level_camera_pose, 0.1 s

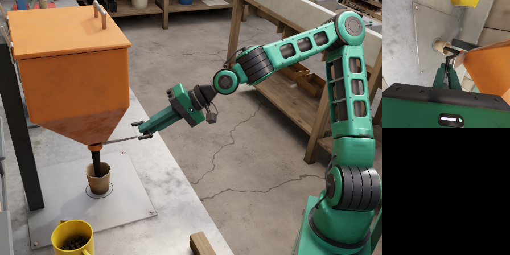R -96 649 921, -81 57 -11, -53 -81 -24, 11. Camera 838, 3 57 82, 100 -6 0
R476662480419557489447419476011

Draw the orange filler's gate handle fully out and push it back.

R477662481419557489446419476000
